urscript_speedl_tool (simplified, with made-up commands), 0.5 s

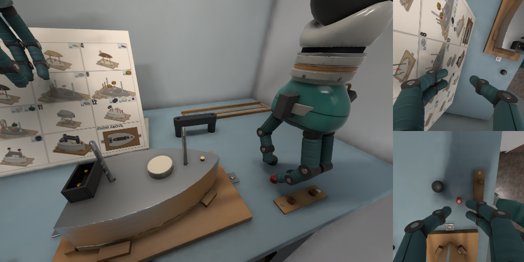R 149 179 172, 0 100 0, 31 0 -95, 26, tips 0 -22 146, 12 21 147, -12 21 146. L -291 34 242, 0 100 0, 49 1 -87, 40, tips 0 30 146, 12 -27 146, -12 -28 147. Base. Head -8 32. Camera 226, 0 53 85, 100 0 0

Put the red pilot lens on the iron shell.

right: speedl(in_tool([0.013, -0.002, 0.056, 0.00, 0.00, 0.00]), a=5)
right: rq_move(202)
right: set_thumb([0.000, 0.000, 0.000])
right: set_index([0.000, 0.000, 0.000])
right: set_middle([0.000, 0.000, 0.000])
left: speedl(in_tool([0.000, 0.000, 0.000, 0.00, 0.00, 0.00]), a=5)
left: rq_move(173)
left: set_thumb([0.000, 0.000, 0.000])
left: set_index([0.000, 0.000, 0.000])
left: set_middle([0.000, 0.000, 0.000])
set_base([0.000, 0.000, 0.000])
set_head([0.00, 0.00])
